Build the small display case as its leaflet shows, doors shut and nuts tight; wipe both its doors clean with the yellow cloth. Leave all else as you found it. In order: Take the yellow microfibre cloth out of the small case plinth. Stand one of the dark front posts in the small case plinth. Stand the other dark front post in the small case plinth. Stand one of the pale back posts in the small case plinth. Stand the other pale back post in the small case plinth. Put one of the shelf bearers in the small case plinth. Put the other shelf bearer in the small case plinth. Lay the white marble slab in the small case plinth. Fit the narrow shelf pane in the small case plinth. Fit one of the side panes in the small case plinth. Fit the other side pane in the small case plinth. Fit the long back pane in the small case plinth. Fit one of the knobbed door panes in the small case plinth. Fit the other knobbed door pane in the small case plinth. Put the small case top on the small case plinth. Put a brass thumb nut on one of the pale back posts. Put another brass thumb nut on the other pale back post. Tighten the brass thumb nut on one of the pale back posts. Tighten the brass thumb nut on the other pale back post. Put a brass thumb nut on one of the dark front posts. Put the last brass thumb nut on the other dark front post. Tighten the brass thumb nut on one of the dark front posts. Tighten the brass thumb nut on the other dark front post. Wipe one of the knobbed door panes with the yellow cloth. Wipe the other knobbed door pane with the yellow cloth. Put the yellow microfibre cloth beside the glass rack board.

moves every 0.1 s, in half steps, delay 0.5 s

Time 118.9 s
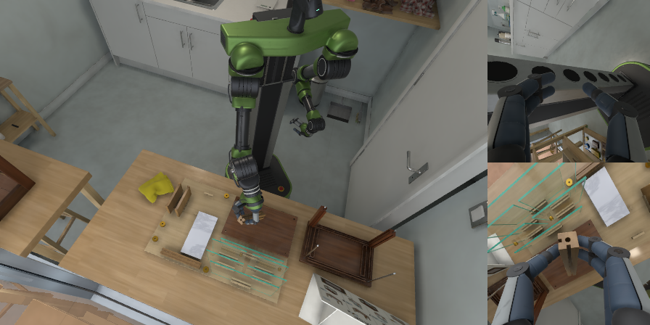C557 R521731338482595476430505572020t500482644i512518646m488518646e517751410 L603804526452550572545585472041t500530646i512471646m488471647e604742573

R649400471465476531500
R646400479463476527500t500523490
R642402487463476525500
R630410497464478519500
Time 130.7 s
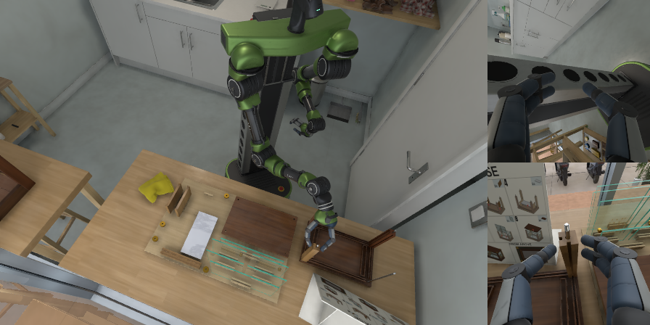C557 R592751321467548419407499537037t500473646i512526647m488526647e544760434 L603804526451550572545585472041t500530646i512471646m488471647e604742573

R393454444512528478500
R365476435520532476500
R347494433527536475500
R337508435531536471500
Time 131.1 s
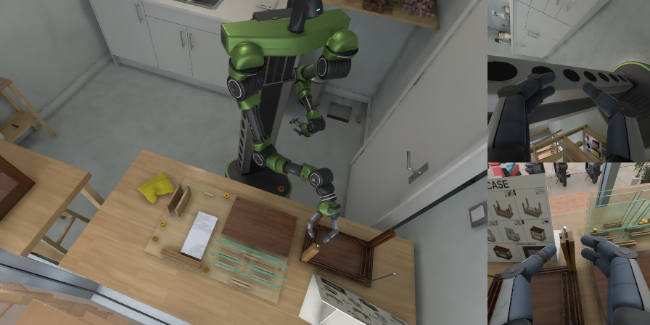C557 R593743327466548419408502539037t500473646i512526647m488526647e545759435 L603804526451550572545585472041t500530646i512471646m488471647e604742573

R331516438533538469500
R329516442531536465500
R327516448531536463500
R323514456529534459500
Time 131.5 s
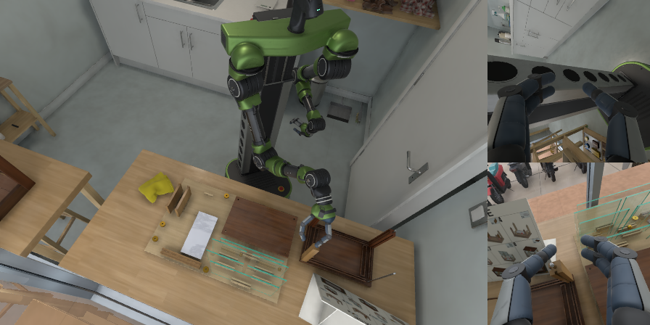C557 R578735319462556426415509552037t500473646i512526647m488526647e544756427 L603804526451550572545585472041t500530646i512471646m488471647e604742573

R321514464527534457500
R319510472525534455500
R318508478523534454500
R316508486521534452500
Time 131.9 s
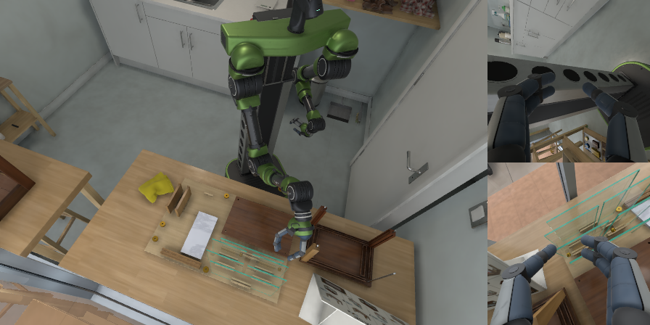C557 R552737308459574446429512570037t500473646i512526647m488526647e537750414 L603804526451550572545585472041t500530646i512471646m488471647e604742573

R316510496519534450500
R318514506517534450500
R320522514515534450500
R325540526515534450500
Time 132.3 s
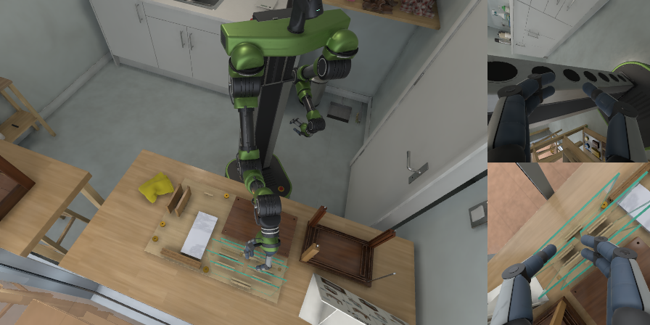C557 R524740301470589467447514584037t500473646i512526647m488526647e523744404 L603804526451550572545585472041t500530646i512471646m488471647e604742574

R333556537515536450500
R341570549513536450500
R347578557513538450500
R351582565511540452500
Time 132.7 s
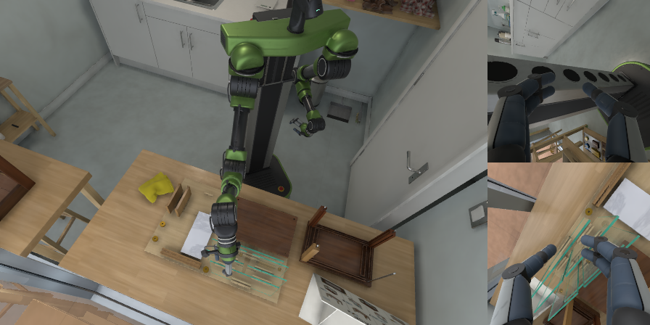C557 R495743299491598482468514594037t500473646i512526647m488526647e504738398 L603804526451550572545585472041t500530646i512471646m488471647e604742574

R354582571509542454500
R360580573505542460500
R370578573505540466500
R393576566503534476500
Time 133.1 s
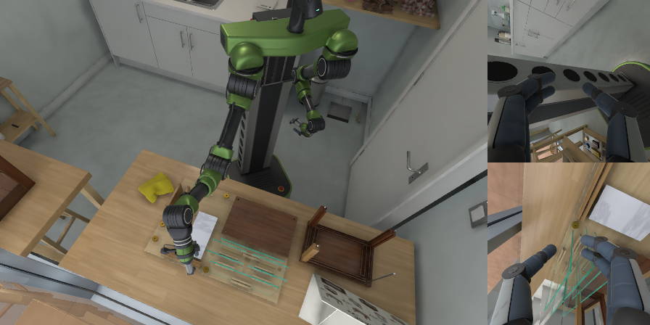C557 R468751304516598491491511599037t500473646i512526647m488526647e487734400 L602804526451550572545584472041t500530646i512471646m488471647e604742574

R419574554502526484500
R455568533500516492500
R486560516
R502540504
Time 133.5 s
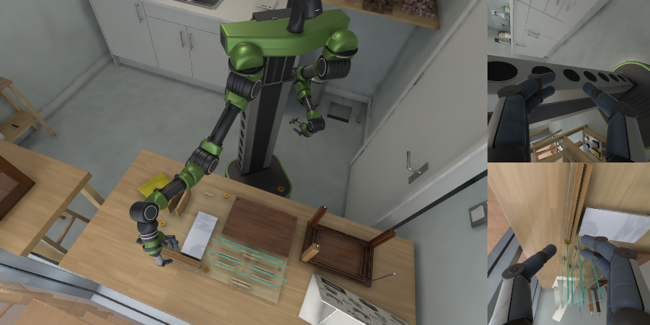C557 R444764314539591490516504599037t500473646i512526647m488526647e472733407 L602804526452550572545584472041t500530646i512471646m488471647e604742573

R506522502
hold
hold
hold
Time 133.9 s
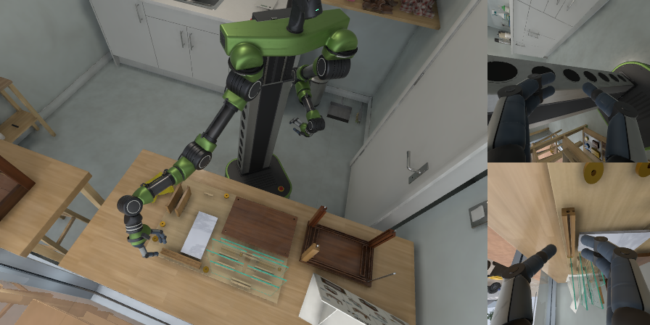C557 R429777322548586484532500595037t500473646i512526647m488526647e465734413 L602804526452550572545584472041t500530646i512471646m488471647e604742573

hold
hold
R502496500
R504496500
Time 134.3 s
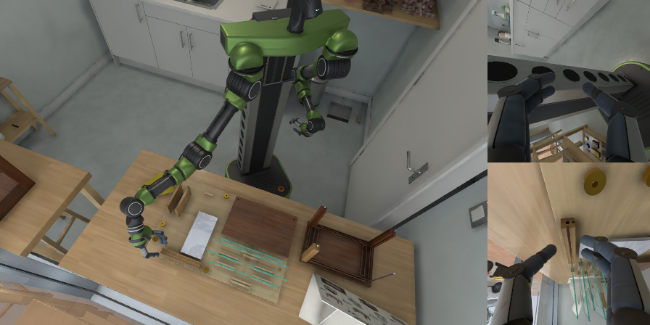C557 R429782323548586484533500594037t500473646i512526647m488526647e465735413 L602804526452550572545584472041t500530646i512471646m488471647e604742573

hold
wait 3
R504506502
R508514500
R510528500
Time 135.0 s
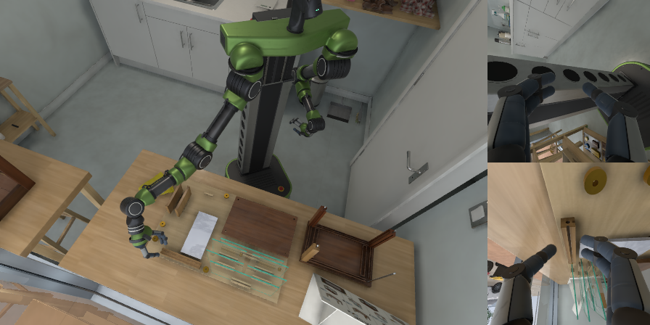C557 R429782323548586484533500594037t500473646i512526647m488526647e466735413 L602804526452550572545584472041t500530646i512471646m488471647e604742573

R512536498500502500500
R514542498
R514542498
R512538498500500502500
R510530500
R508520500
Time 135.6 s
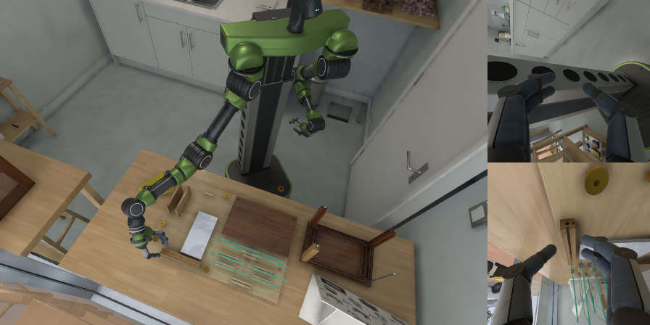C557 R430784322548586484533500594037t500473646i512526647m488526647e466735413 L602804526452550572545584472041t500530646i512471646m488471647e604742573

hold
R502502502
Rt500505500i500496500m500495500
Rt500512500i500488500m500488500
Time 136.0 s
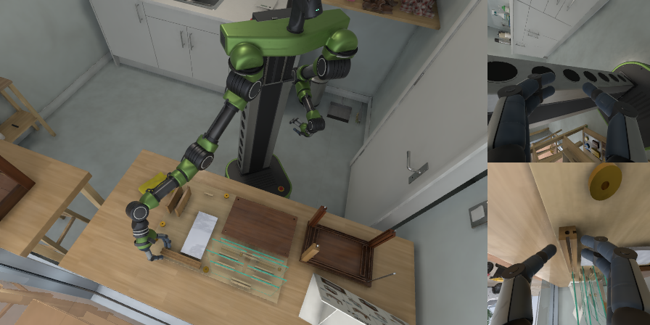C557 R432791322548586484533500594037t500473646i512526647m488526647e467736413 L602804526452550572545584472041t500530646i512471646m488471647e604742573

Rt500508498i500494499m500494499
Rt500518493i500486496m500487496
Rt500524488i500482493m500481492
Rt500519492i500485495m500484494
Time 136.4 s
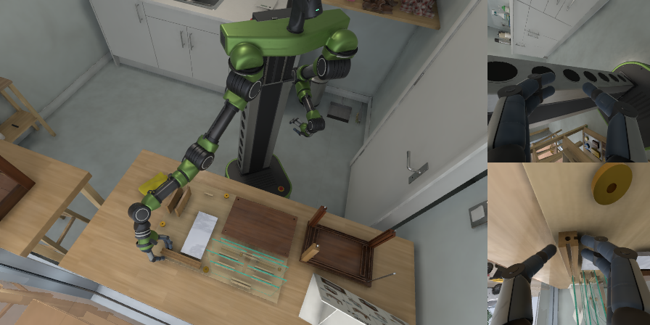C557 R433794322547587484533500594037t500473646i512526647m488526647e468737413 L602804526452550572545584472041t500530646i512471646m488471647e604742573

Rt500517493
hold
Rm500483494
hold
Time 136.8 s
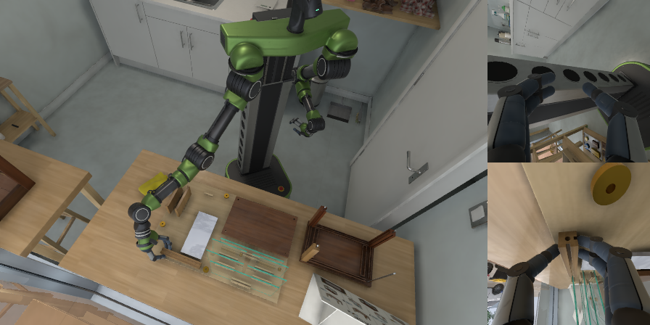C557 R433794322547587484533500594022t500481645i512520646m488520646e468737413 L602804526452550572545584472041t500530646i512471646m488471647e604742573

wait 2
R502490500504498498500
R500478500508496496500
R500454500
R500434498504496498500
R504420492500498500500
R508414482496498502500
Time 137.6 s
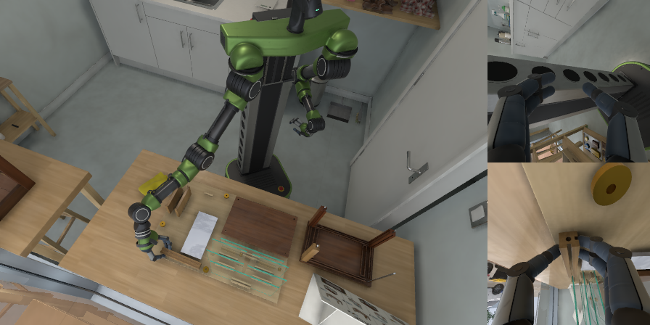C557 R433794322547587484533500594020t500482644i512520646m488520646e468737413 L602804526452550572545584472041t500530646i512471646m488471647e604742573

R515412468490498504500t500519492i500482493m500481492
R521412454486496506500t500521490i500480492m500479491
R529408441484494508500t500524489i500478492m500477490
R539402431482492510500i500479492
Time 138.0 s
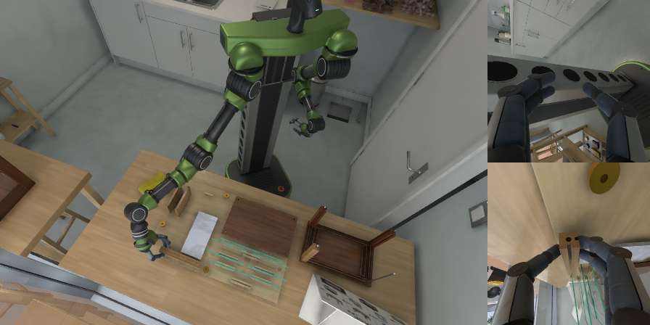C557 R433787321549586488531496595020t500482644i512520646m488520646e466734412 L602804526452550572545584472041t500530646i512471646m488471647e604742573

R558394425478490510500
R578388422476486509500
R598388424478480510500
R612390426480476512500
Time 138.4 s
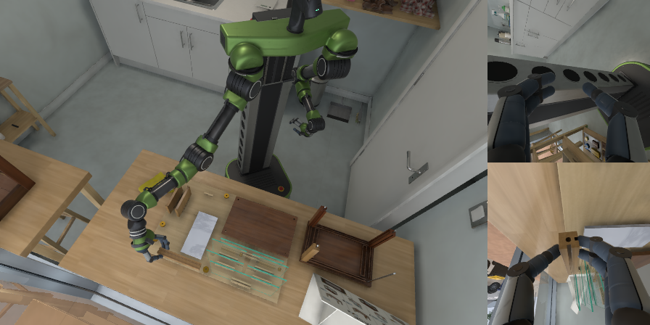C557 R435774316547587484530501595020t500482644i512519646m488519646e467733410 L602804526452550572545584472041t500530646i512471646m488471647e604742573

R625394435480470514500
R635398441482468516500
R645408453484462518500
R653414461484460522500
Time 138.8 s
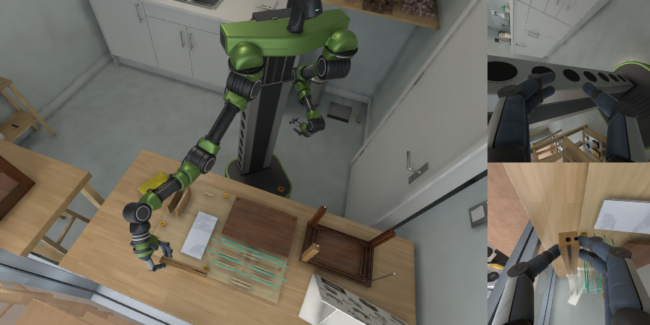C557 R444757303543587477524514596020t500482644i512519646m488519646e470729405 L602804526452550572545584472041t500530646i512471646m488471647e604742573

R659424469485454528500
R665432475485452532500
R668436484483450536500
R670438488481450538500
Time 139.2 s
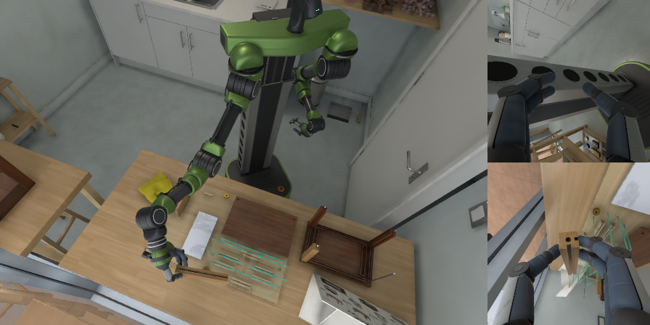C557 R464741292540588474506526596020t500482644i512519646m488519646e478726398 L602804526452550572545584472041t500530646i512471646m488471647e604742573

R670438494479450540500
R672438498477448542500
R670440502473448543500
R670440506471448543500
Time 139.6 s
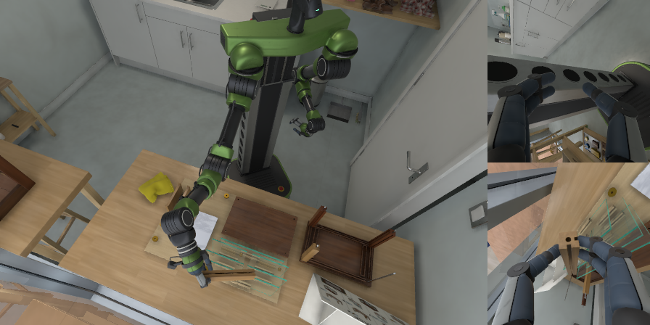C557 R490729287532591476477532592020t500482644i512519646m488519646e489723391 L602804526452550572545584472041t500530646i512471646m488471647e604742573

R666444509469450543500
R658446513469452539500
R634454517473460533500
R606462516479468526500
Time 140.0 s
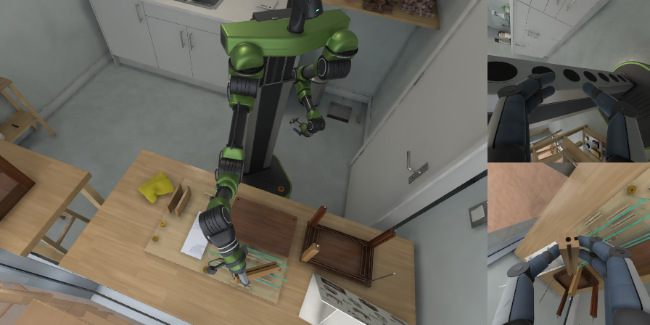C557 R517720286518594472446534577020t500482644i512519646m488519646e503721387 L603804526452550572545584472041t500530646i512471646m488471647e604742574

R566476513486480516500
hold
hold
R502498502500498500500
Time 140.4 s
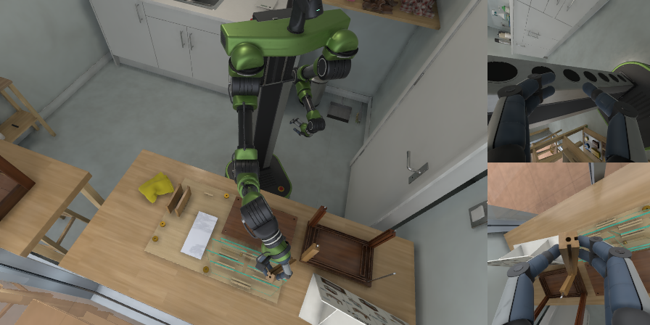C557 R543711287506591459420529552020t500482644i512519646m488519646e519720385 L603804526452550572545585472041t500530646i512471646m488471647e604742574

Rt500523490m500477490
hold
hold
hold
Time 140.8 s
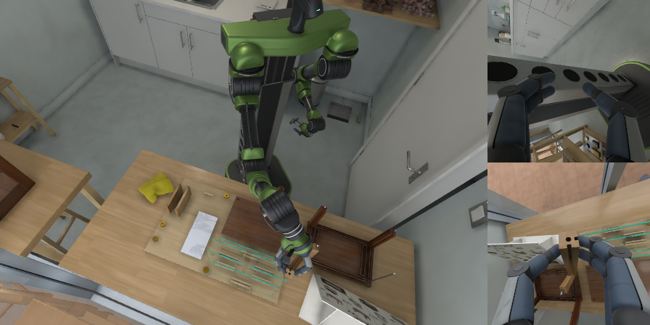C557 R553707288502588452412524541020t500482644i512519646m488519646e527720386 L603804526452550572545585472041t500530646i512471646m488471647e604742574

hold
R498498504
R498498504500500502500
hold
hold
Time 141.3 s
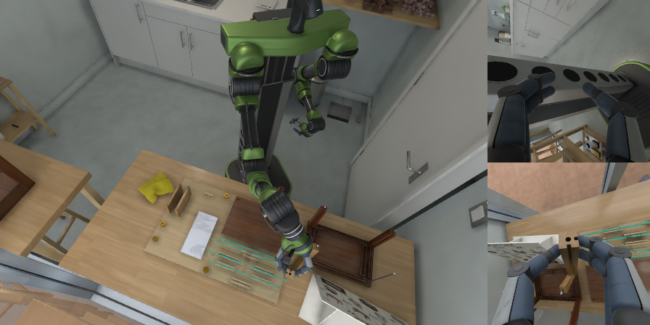C557 R554707288503588453412524540020t500482644i512519646m488519646e527720386 L603804526452550572545585472041t500530646i512471646m488471647e604742574

hold
B502503500
B509511500
R502498502 B519523500
B528535501
B534542501
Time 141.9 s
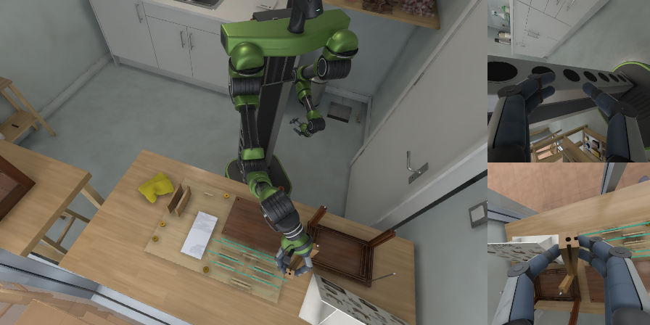C557 R553707289502588453411524540020t500482644i512519646m488519646e527720386 L603804526452550572545585472041t500530646i512471646m488471647e604742574

B537545501
B536544501
B531538501
B524529501
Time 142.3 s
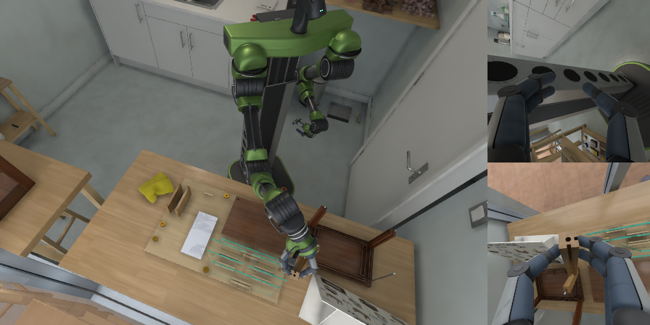C557 R559707286502588452412524540020t500482644i512519646m488519646e533720384 L609804524452551572546584471041t500530646i512471646m488471647e610742572

B514517500
hold
hold
hold
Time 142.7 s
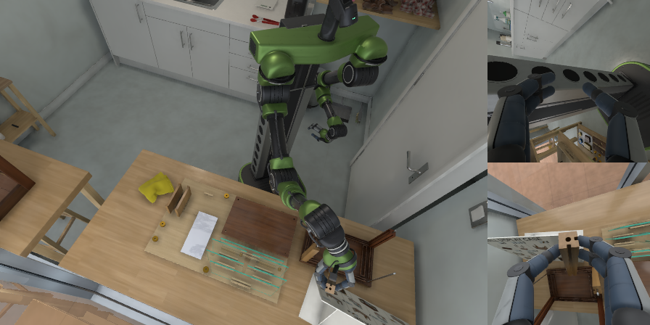C557 R586708278502588453411523540020t500482644i512519646m488519646e556720376 L634804515451550572545585472041t500530646i512471646m488471647e632742564

hold
R508500498500500500500
Rt500522490i500478491m500476489
hold
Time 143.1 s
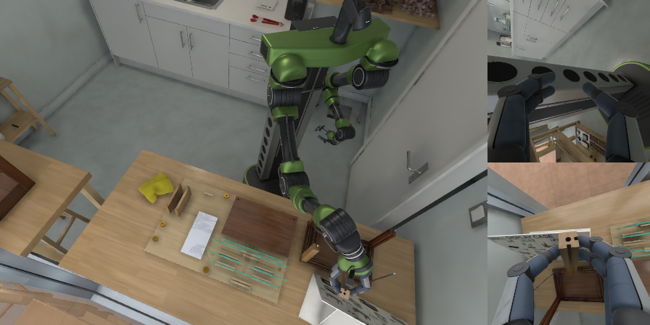C557 R593707275502588453411523540020t500482644i512519646m488519646e566720373 L641804513451550571545585472041t500530646i512471646m488471647e643742561

hold
hold
hold
hold
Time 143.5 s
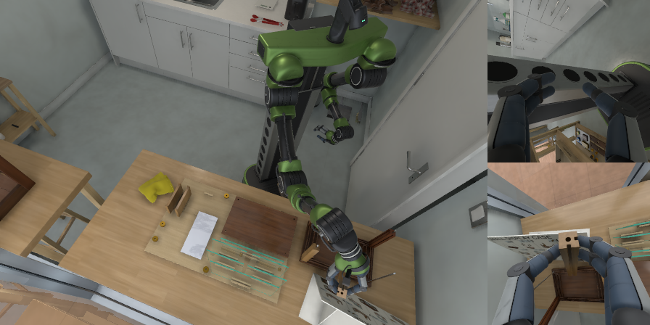C557 R592708275502588453411524540020t500482644i512519646m488519646e565720373 L640804513451550572545585472041t500530646i512471646m488471647e642742561

hold
hold
R526488507494492506500
R556478511488484512500
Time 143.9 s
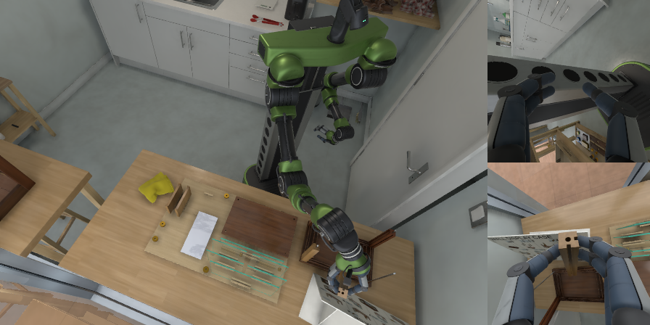C557 R592707276502588452411524540020t500482644i512519646m488519646e566720373 L640804513451550572545584472041t500530646i512471646m488471647e642742561

R598466516478474518500
R630456523472468523500
R651448531465462525500
R661444539461460527500
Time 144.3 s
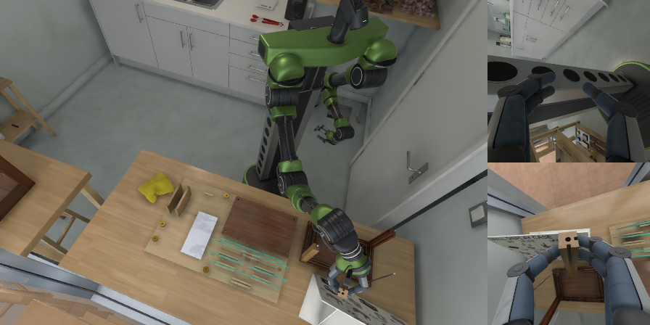C557 R592707275502588452411524540020t500482644i512519646m488519646e566720373 L641804513451550572545585472041t500530646i512471646m488471647e642742561

R661440545459460525500
R659440551460460523500
R653440557460462519500
R645444561462464515500
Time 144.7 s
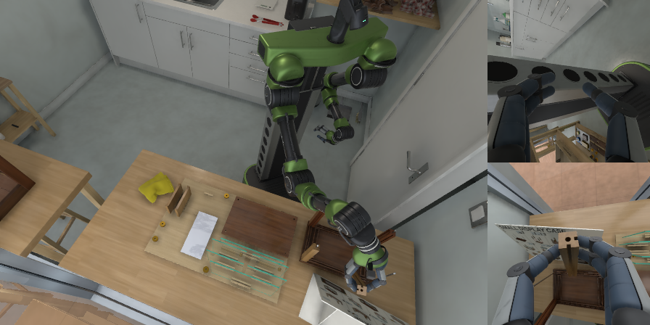C557 R607702277501582442405518524020t500482644i512519646m488519646e573719374 L641804513451550572545585472041t500530646i512471646m488471647e642742561

R629454561466468511500
R609468556472472507500t500517494i500483493m500481492
R575504542480480504500t500514496i500485494m500483493
R543538525488488502500
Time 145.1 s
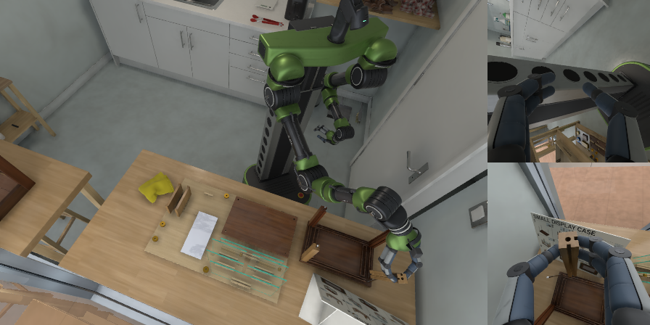C557 R634693284505567426400507499020t500482644i512519646m488519646e587719379 L641804513451550572545585472041t500530646i512471646m488471647e642742561

R518558512t500518493i500485494m500483493
R504556506t500522491i500484494m500482493
R500538504t500525489i500482493m500480491
Rt500526488i500481492m500479491
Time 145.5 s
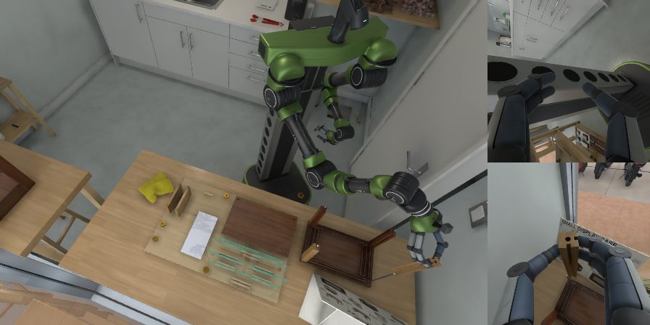C557 R655686294515553417402499481020t500481645i512519646m488518646e597720385 L641804513451550572545585472041t500530646i512471646m488471647e642742561

hold
R498500502t500525489
hold
hold
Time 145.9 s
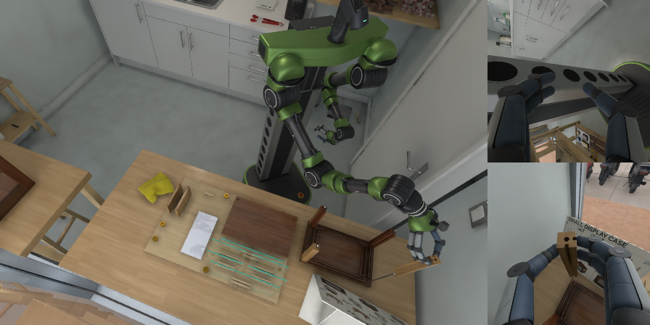C557 R659694296518550415403498478020t500480645i512518645m488517645e598726389 L641804513451550572545585472041t500530646i512471646m488471647e642742561

hold
hold
R496498502
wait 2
R496500500500498498500
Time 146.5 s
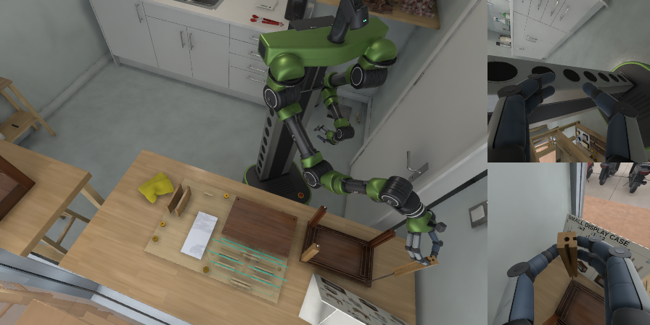C557 R659696296518550415403498478020t500481645i512518645m488518645e597728390 L641804513451550572545585472041t500530646i512471646m488471647e642742561

R496504500500494496500
R494508502500488494500
R494512502500486494500
R494512502
R496510502500494496500
R498510502
R498510502
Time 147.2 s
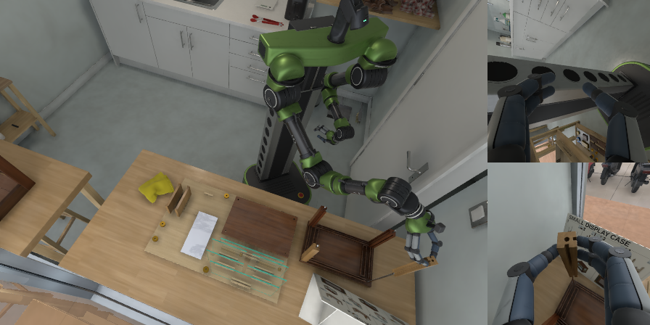C557 R658696295520550416403499476020t500481645i512518645m488518645e596728390 L641804513451550572545585472041t500530646i512471646m488471647e642742561

R498508502
R498508502
hold
hold
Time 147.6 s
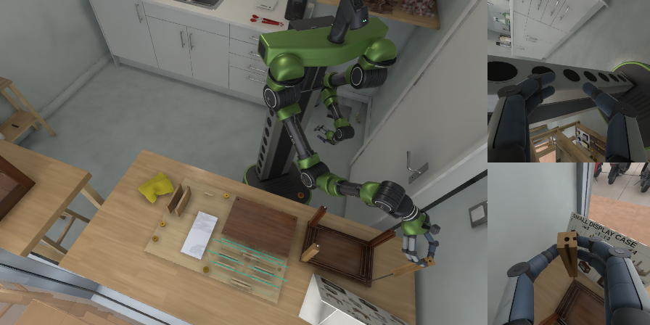C557 R658698295526550417404501471020t500481645i512518645m488518645e594730390 L641804513451550572545585472041t500530646i512471646m488471647e642742561

hold
hold
hold
R500514502500504500500
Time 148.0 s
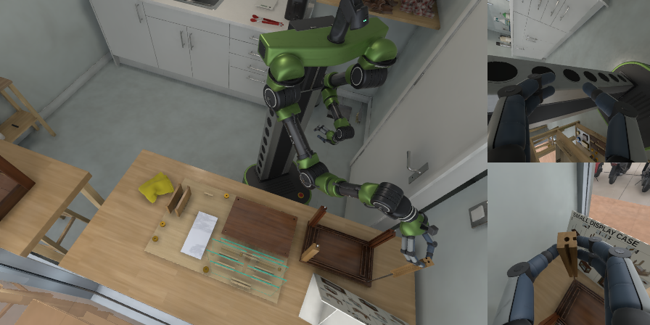C557 R658700295526550417404502471020t500481645i512518645m488518645e593731390 L641804513451550572545585472041t500530646i512471646m488471647e642742561

R500532504502508500500
R502558504502516502500
R502574504500522502500
R504588504500532502500
R504596506500538500500
R504600506498542500500t500526488i500481493
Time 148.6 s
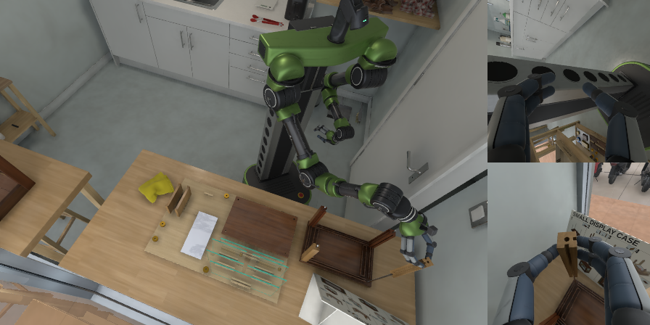C557 R658701295526550417404502471020t500481645i512518645m488518645e593732391 L641804513451550572545585472041t500530646i512471646m488471647e642742561

R504602504498542500500
R506602504498542500500
R504602502500542500500
R504598502500540500500
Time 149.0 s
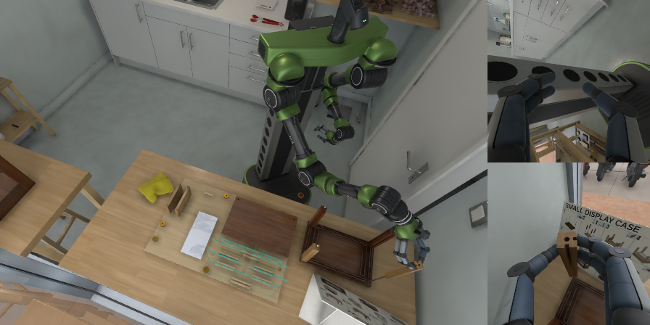C557 R658714295514551415401501484020t500481645i512518645m488518645e594737396 L641804513451550572545585472041t500530646i512471646m488471647e642742561

R504594504498536500500
R502580504498528500500
R502564504498520500500
R500540504500512500500
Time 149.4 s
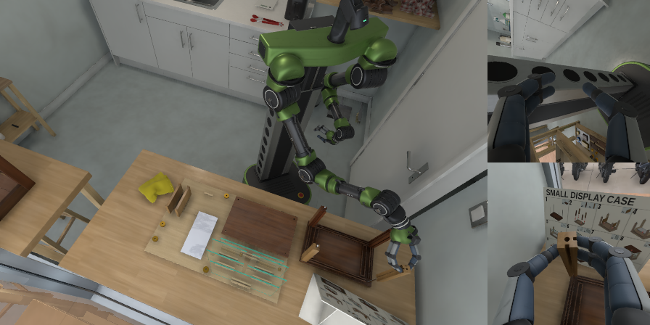C557 R659730296494550414400501508020t500481645i512518645m488518645e596742403 L641804513451550572545585472041t500530646i512471646m488471647e642742561

hold
hold
hold
R498500504
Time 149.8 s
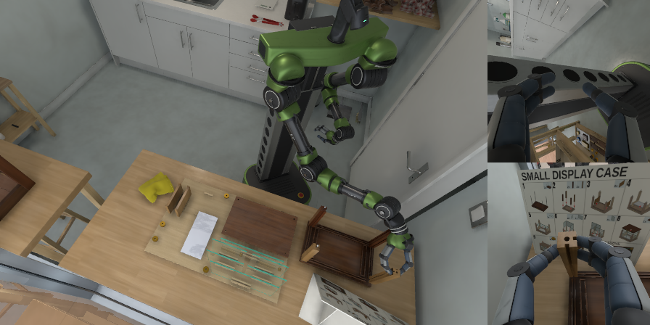C557 R659745296477550416404501527020t500481645i512518645m488518645e598743407 L641804513451550572545585472041t500530646i512471646m488471647e642742561

hold
R498502504
R498504504502500500500
R498508504
R498512504
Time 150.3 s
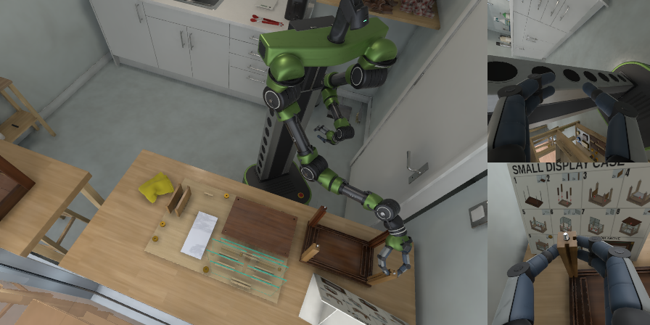C557 R659749296474550417405501531020t500481645i512518645m488518645e599743408 L641804513451550572545585472041t500530646i512471646m488471647e642742561

R498514506
R498514506
R498512506
R498512504m500480492
hold
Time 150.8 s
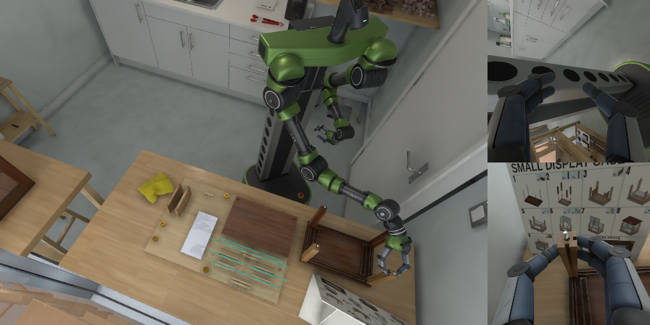C557 R659750296474550417405501531020t500481645i512518645m488518645e599743408 L641804513451550572545585472041t500530646i512471646m488471647e642742561

hold
R498502506
hold
hold
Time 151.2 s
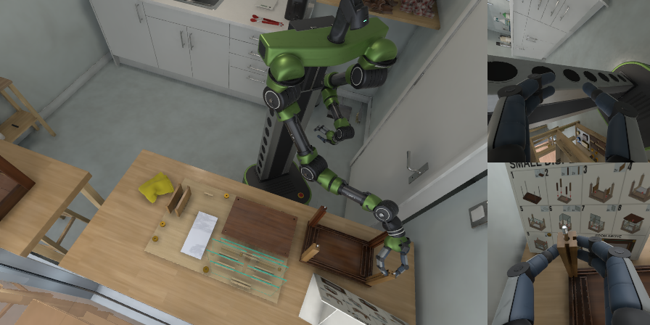C557 R659752296474550417405501531020t500481645i512518645m488518645e599744408 L641804513451550572545585472041t500530646i512471646m488471647e642742561

R498498502500500500500
hold
hold
hold
R498498502500500500500
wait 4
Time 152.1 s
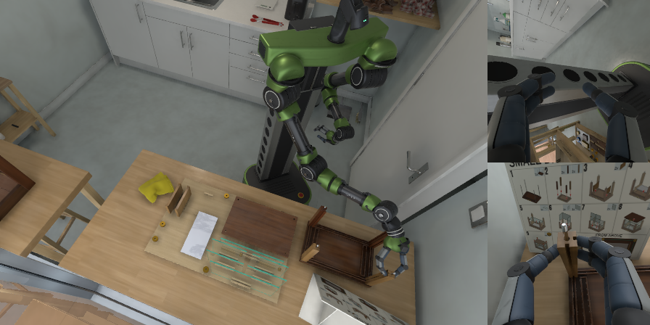C557 R659753296474549417405501531021t500480645i512518646m488518645e599744408 L641804513451550572545585472041t500530646i512471646m488471647e642742561

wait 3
Rt500524489i500483493m500482493
Rt500511496i500492497m500492497
Rt500499500i500501500m500501500
Rt500498500i500502500m500502500
Rt500497500i500502500m500502500
Rt500497500i500503500m500503500
Rt500494500i500505500m500505500
Rt500495500i500505501m500505501
Rt500497500
hold
Ri500501500m500501500
hold
Ri500501500
